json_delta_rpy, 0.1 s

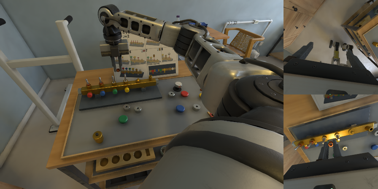R 516 -343 970, -1 0 -100, -58 -81 0, 15. L 364 275 1073, 0 0 -100, 0 -100 0, 110. Base. Head -47 43. Camera 97 -60 1269, 50 -53 -69, -73 -69 0

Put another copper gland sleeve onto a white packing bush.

{"right": {"position": {"x": 3.7, "y": 9.3, "z": -3.5}, "grip": 0.11}}
